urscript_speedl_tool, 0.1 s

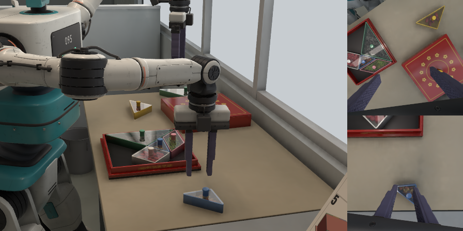R 72 507 986, -1 100 0, 100 1 9, 40. L 22 338 1452, 0 100 0, 16 0 99, 128. Base. Camera 593, 1 35 94, 100 -2 0

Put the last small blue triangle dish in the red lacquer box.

speedl(in_tool([-0.058, 0.030, 0.043, 0.00, 0.00, 0.00]), a=5) # right
rq_move(176) # right
speedl(in_tool([0.000, 0.000, 0.000, 0.00, 0.00, 0.00]), a=5) # left
rq_move(0) # left
set_base([0.000, 0.000, 0.00])
